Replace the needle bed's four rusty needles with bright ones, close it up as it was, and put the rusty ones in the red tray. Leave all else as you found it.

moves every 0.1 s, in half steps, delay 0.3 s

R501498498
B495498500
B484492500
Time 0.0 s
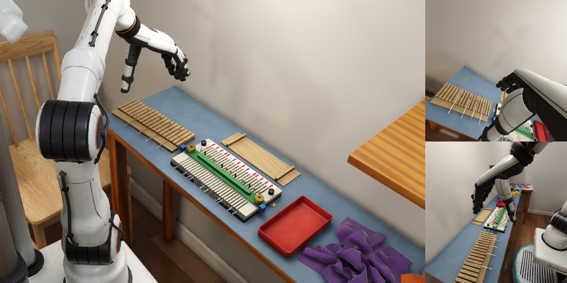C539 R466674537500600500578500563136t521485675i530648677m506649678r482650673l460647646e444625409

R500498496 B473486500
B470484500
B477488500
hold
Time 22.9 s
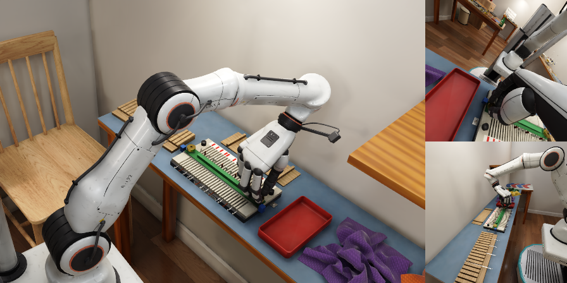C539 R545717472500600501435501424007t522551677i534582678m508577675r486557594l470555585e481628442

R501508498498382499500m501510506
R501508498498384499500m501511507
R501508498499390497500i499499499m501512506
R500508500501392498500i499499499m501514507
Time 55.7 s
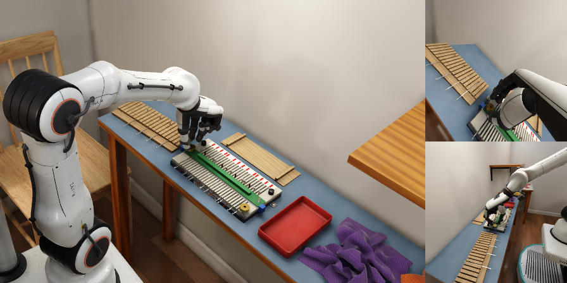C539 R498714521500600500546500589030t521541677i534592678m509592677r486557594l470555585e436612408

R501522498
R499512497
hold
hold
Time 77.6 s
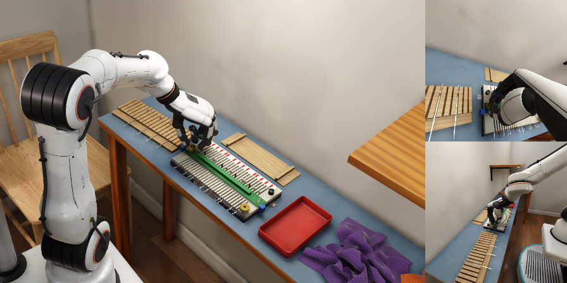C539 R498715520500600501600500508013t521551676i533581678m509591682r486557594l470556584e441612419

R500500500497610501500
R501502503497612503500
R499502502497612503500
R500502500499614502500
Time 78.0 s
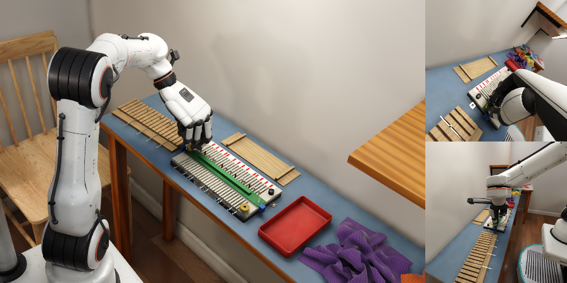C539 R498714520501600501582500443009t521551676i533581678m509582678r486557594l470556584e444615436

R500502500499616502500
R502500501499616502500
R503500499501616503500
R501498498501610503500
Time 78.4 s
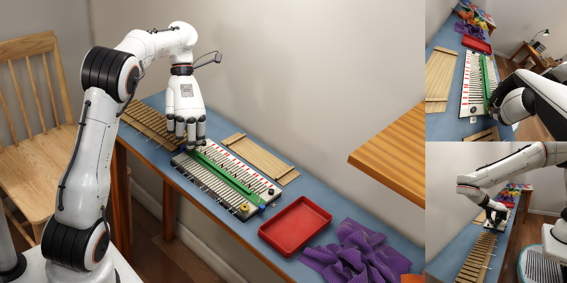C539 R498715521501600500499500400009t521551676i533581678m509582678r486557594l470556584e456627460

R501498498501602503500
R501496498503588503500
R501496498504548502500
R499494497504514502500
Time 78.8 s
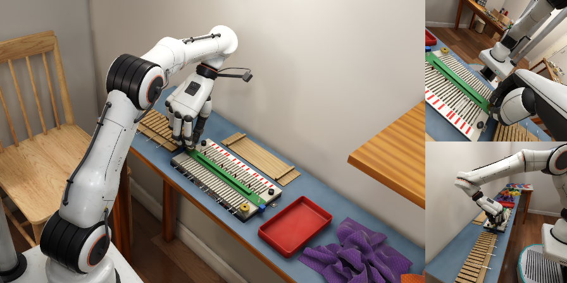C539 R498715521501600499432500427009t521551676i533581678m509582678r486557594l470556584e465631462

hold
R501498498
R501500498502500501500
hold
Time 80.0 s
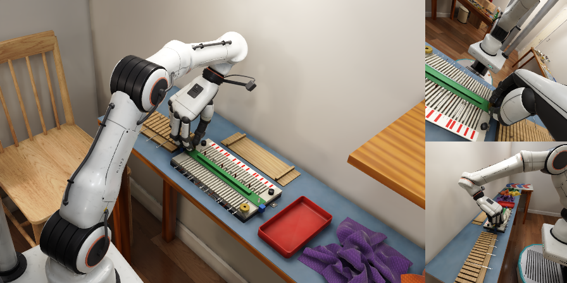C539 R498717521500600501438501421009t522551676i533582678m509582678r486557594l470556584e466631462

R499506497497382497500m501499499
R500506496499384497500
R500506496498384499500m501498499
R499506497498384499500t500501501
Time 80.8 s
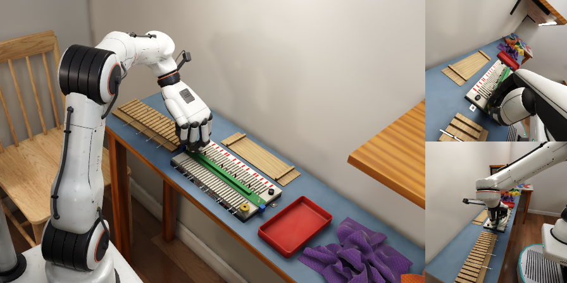C539 R498717521499600500583501444010t521551677i534581678m510583678r486557594l470556584e446618444

R498508495500400500500m499497499
R499504493503418499500t499501499i499500499
R499494493503458499500i500499499m500496499
R500486496503500499500
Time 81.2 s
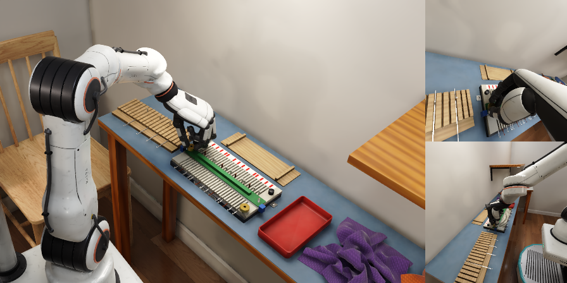C539 R498716521499600499596501528009t522551677i533582679m509582678r486557594l470556584e440611417

R500488500503546499500
R498492499501576498500m500497498
R499498502498590499500t500499500m500501500
R501498503498596499500m500503500
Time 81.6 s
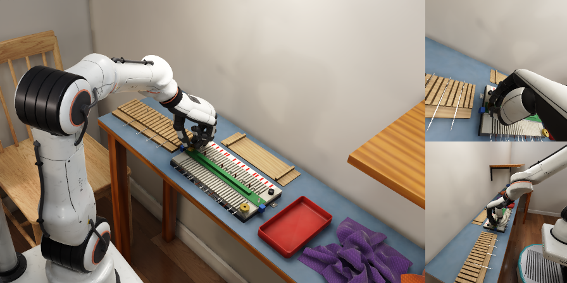C539 R498715520499600500593501538007t521552676i533581678m509580678r486557594l470556584e439611412

R499500502498602499500m500503501
R499500502498608499500
R500502500497612501500
R502502501498614504500
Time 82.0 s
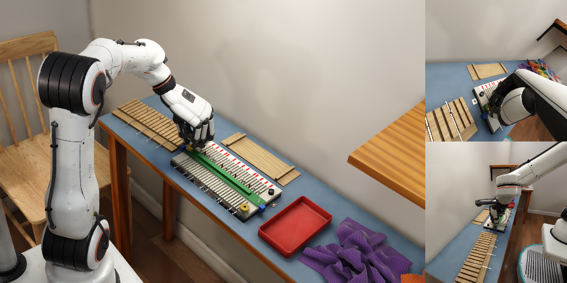C539 R498714521500600501592500461008t521551676i534581678m509581677r486557594l470556584e443614433

R502502501499618502500
R502500501499616502500
R500500500499616502500
R503500499499616502500
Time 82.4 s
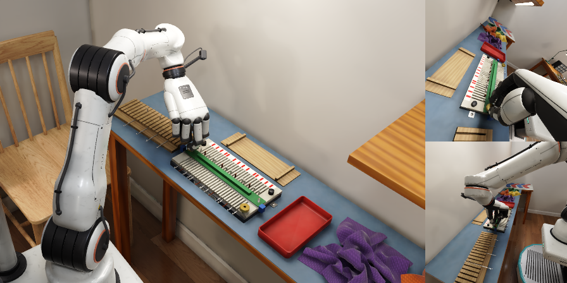C539 R498714521501600501529500404009t521551676i534581678m509582678r486557594l470556584e452624455

R503500499501612503500
R501498498503602503500
R502496496503596503500
R502502496501568503500
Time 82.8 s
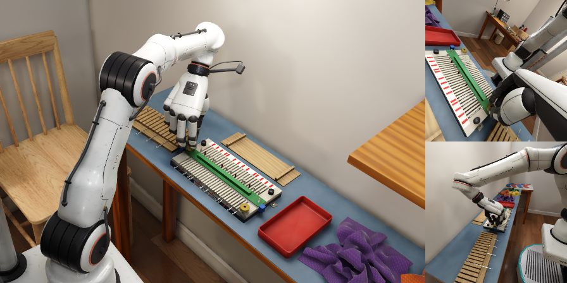C539 R498715521501600499446500416009t521551676i533581678m509582678r486557594l470556584e464631462

R501512498502530501500
R498514499504482502500
R499512497504436502500
R501510498502408501500
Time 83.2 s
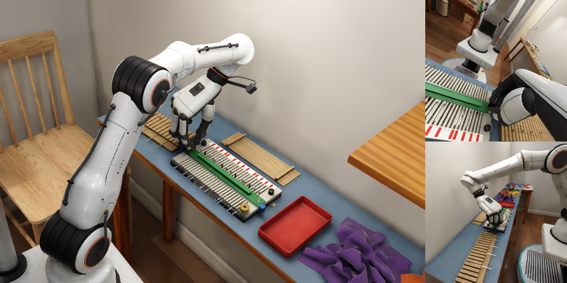C539 R498716521500600499413500452008t521551676i534581678m509581677r486557594l470556584e469630458

R501508498499396497500m501505504
R499508497499388497500
R501508498499382497500m501507505
R501508498497380497500
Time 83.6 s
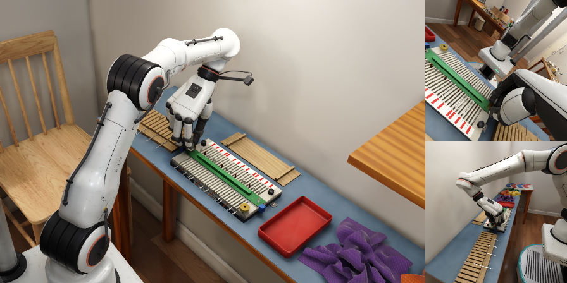C539 R498716521499600501456501410007t522551676i534581678m508578675r486557594l470556584e463631462

R502508496497382497500m501509506
R502508496499382497500m501510506
R502508496499384497500t499501501i500500501m501512507
R501508498501388498500m501513507
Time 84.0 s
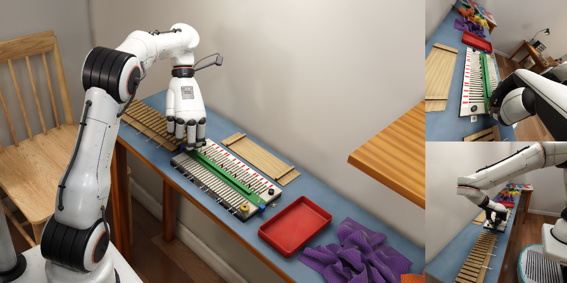C539 R498716521499600501541501409006t522551676i534582678m509577675r486557594l470556584e451623454

R501508498501394498500m501514507
R500510496501396498500m501514508
R500510496501398498500m501515507
R500512496502402501500t500500499i500499499m501516507
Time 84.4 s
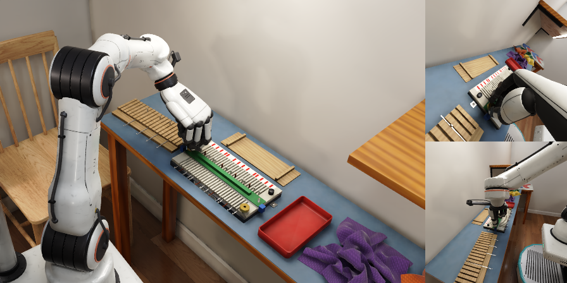C539 R498716521499600500596501471006t521552677i534582679m509577676r486557594l470556584e443614432

R502512496502418501500m501516507
R502512496503456499500m502517507
Rm502517508
Ri500501500m502517508
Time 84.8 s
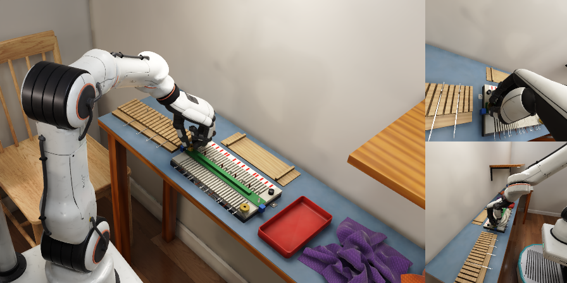C539 R498716521499600499594501535006t521552677i534581678m509578677r486557594l470556584e440611416

Rm501516507
hold
hold
R501504494
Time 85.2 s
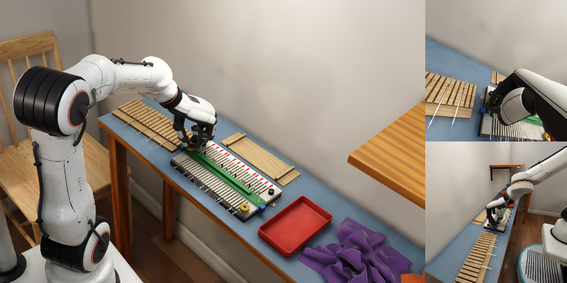C539 R498715521501600500589499546008t521552676i534581678m510582678r486557594l470556584e438611411

R501494494499506502500
R502494496499536502500m500513505
R502496501499568502500m499492496
R499498502498586499500m499487494
R499498502498594499500m499488495
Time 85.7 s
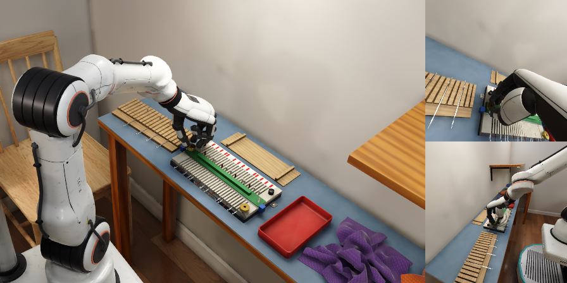C539 R498715520500600500592500540015t521552676i534582678m510595684r486557594l470556584e439611412

R499498502498600499500
R501500503497604501500m500498499
R501502503497608501500
R502502501497614501500
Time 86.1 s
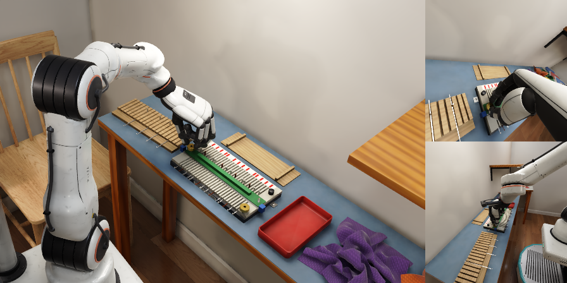C539 R498714520500600501597500475009t521552676i534582678m509583679r486557594l470556584e443614432

R500502500497616501500
R500500500499616502500
R502500501501614503500
R503500499500616504500
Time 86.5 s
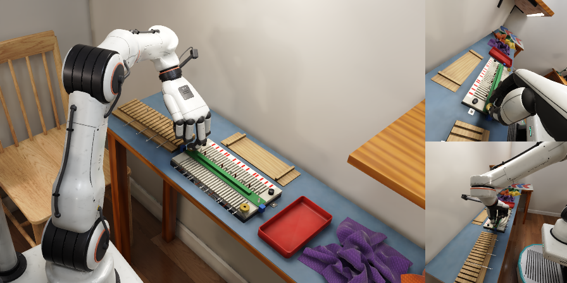C539 R498714521501600501555500417008t521552676i534582678m509582678r486557594l470556584e449620449

R503500499500616504500
R501498498501604503500
R501496498502596501500
R501500498502574501500
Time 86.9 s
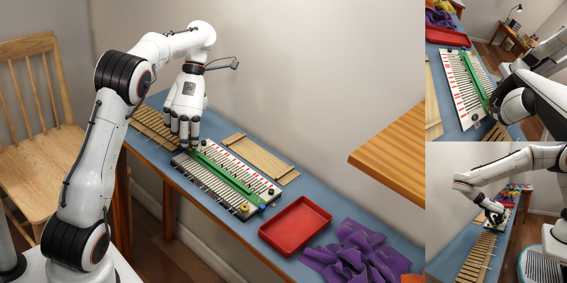C539 R498715521501600500461500408008t521552676i534582678m509582678r486557594l470556584e463631462

R502510496503540503500
R499514497504498502500
R499510497504450502500
R501510498502416501500m500501502
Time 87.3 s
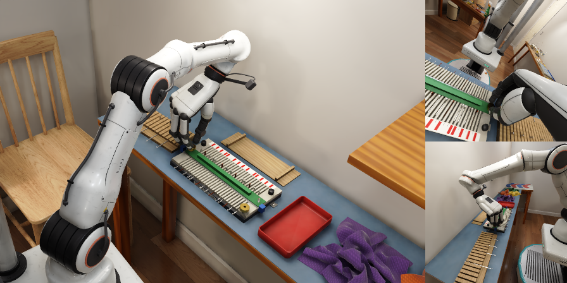C539 R498715521501600498414500450008t521552676i534582678m509582678r486557594l470556584e469630458

R501508498501400498500m500503503
R501508498499388497500t499499500m500504503
R501508498499382497500m501506504
R501508498497382497500m501507505
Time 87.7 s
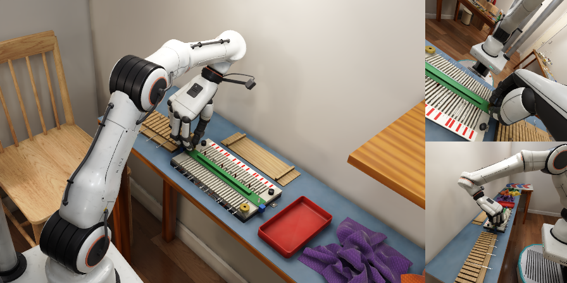C539 R498716521499600501434500425006t522552676i534582678m509579676r486557594l470556584e466631461

R501506498497384497500i500499500m501508505
R502506496499382497500t499499501m501509506
R502508496499384497500m501510506
R501508498499386497500m501511507
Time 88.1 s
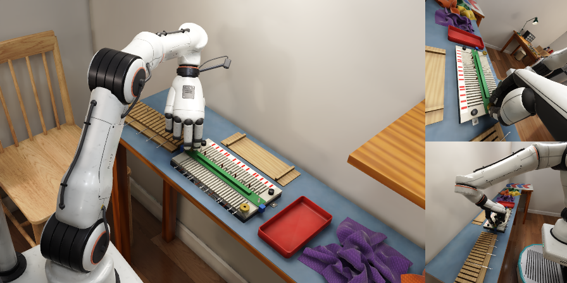C539 R498716521499600501525501403006t522552676i534582678m509577675r486557594l470556584e452623455

R499508497500392500500m501513507
R500508496500396500500m501513507
R500510496501400498500m501514507
R500510496503400499500m502515507
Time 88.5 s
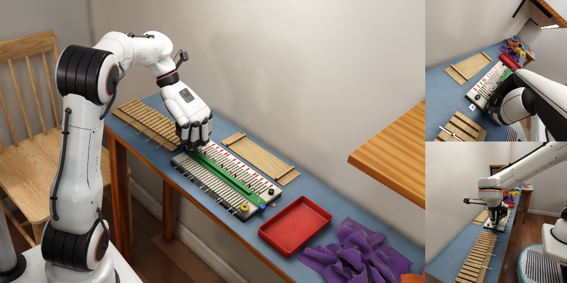C539 R498716521499600500590500457006t521551677i534581678m509577676r486557594l470556584e444614434

R500510496502410501500m502516507
R500500496503444499500m502516507
R502490496503486499500m501516507
R501490498502534501500m501514506
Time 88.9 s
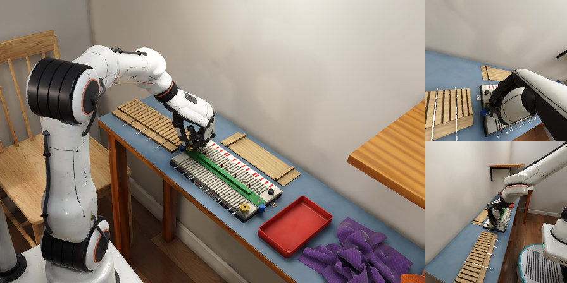C539 R498716520500600499595501530007t521551677i534581678m509578676r486557594l470556584e439611414

R500496500502568501500t500501499m499500499
R499498502501586498500m499490495
R499498502498596499500m499489495
R499498502498602499500m499493497
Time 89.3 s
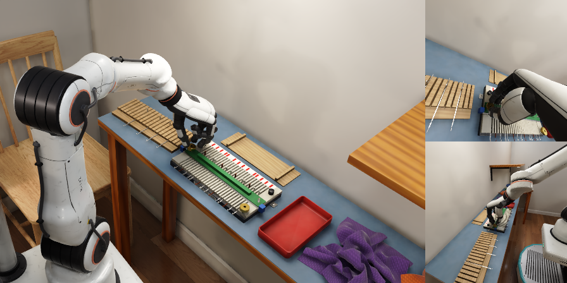C539 R498714520499600500596501528015t521551677i534581678m510594684r486557594l470556584e440612416

R501500503497606501500m500497499
R501502503497610501500
R500502500497612501500
R500502500497614501500
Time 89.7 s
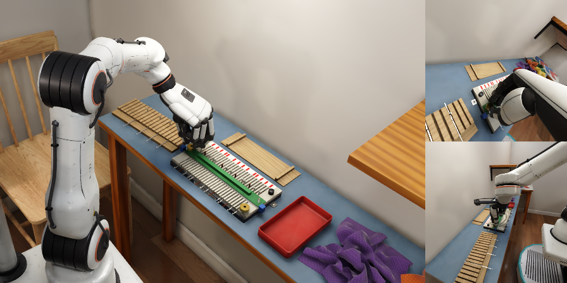C539 R498714520500600501590500456008t521552676i534581678m509583678r486557594l470556584e445615438

R502500501498618504500
R502500501500616504500
R503500499501616503500
R501500498501614503500
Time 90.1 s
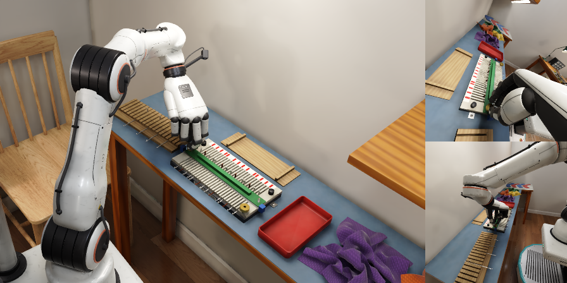C539 R498714521501600500526500403008t521552676i534581678m509582678r486557594l470556584e454625458

R501498498501604503500
R501496498501596503500
R501496498503576503500
R501496498504542502500
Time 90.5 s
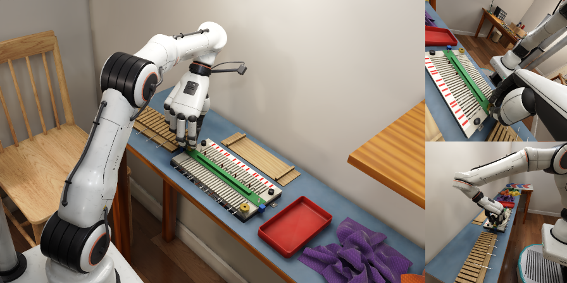C539 R498714521501600499442500419008t521552676i534581678m509582678r486557594l470556584e466631461

hold
hold
hold
R501510498
